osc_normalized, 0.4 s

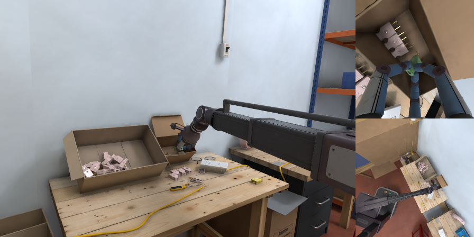R 601 -802 87, 49 -50 -72, -36 -86 35, 10, tips 0 -17 145, 5 3 143, -14 9 146. Camera 438 244 392, 17 -97 -16, -98 -18 5

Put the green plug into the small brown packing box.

[0.017, -0.017, -0.057, 0.063, 0.057, -0.002, 1.00, 0.000, 0.000, 0.000, 0.000, 0.000, 0.000, 0.000, 0.000, 0.000]
